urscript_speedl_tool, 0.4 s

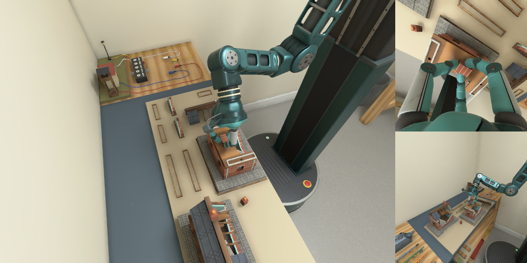R 65 559 386, -4 99 -10, -30 8 95, 18, tips 0 -15 151, 16 9 152, -16 9 152. Base. Camera 705, -3 80 60, 100 4 0

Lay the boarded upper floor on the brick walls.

speedl(in_tool([0.003, 0.000, 0.003, -0.01, -0.01, -0.01]), a=5)
rq_move(250)
set_thumb([0.000, 0.000, 0.000])
set_index([0.000, 0.000, 0.000])
set_middle([0.000, 0.000, -0.003])
set_base([0.000, 0.000, 0.000])
